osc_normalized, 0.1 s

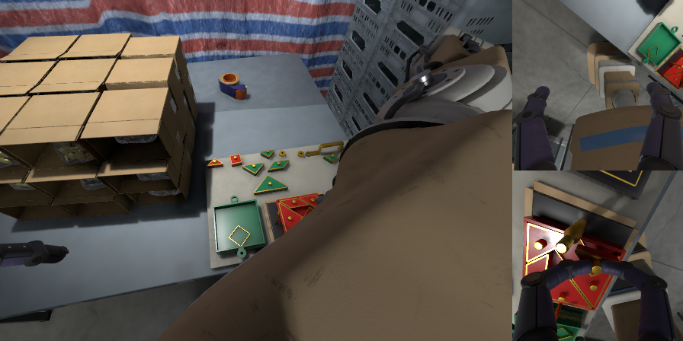R 52 -374 85, 0 0 -100, -94 35 0, 7, tips 0 -14 129, 0 10 130. L 254 128 481, 0 0 -100, 0 -100 0, 126, tips 0 75 146, 0 -74 147. Base. Head -48 56. Camera 62 -55 708, 37 -42 -83, -74 -67 0

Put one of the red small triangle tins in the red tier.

[-0.001, -0.003, -0.008, 0.000, 0.000, 0.000, 1.00, 0.000, 0.000, 0.000, 0.000, 0.000, 0.000, 0.000, 0.000, 0.000, 0.000, 0.000, 0.000, -1.00, 0.000, 0.000, 0.000, 0.000, 0.000, 0.000, 0.000, 0.000, 0.000, 0.000, 0.000]
